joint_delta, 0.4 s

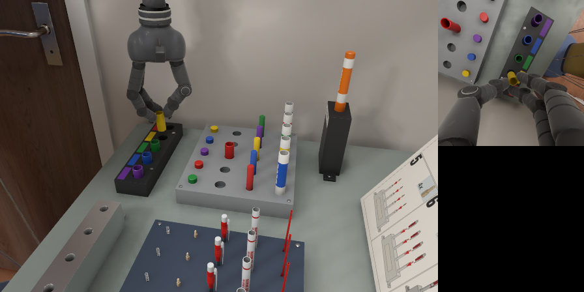R joints 121 7 -115 119 -59 20 14, 562 95 64, -4 -4 -100, -100 -9 4, 4, tips 0 -14 176, 15 19 178, -15 5 176. Torso joints 584. Camera 633 -598 418, 6 83 -55, 100 -8 -1

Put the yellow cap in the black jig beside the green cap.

R487496497499504487503496t500506498i500491497m500500500
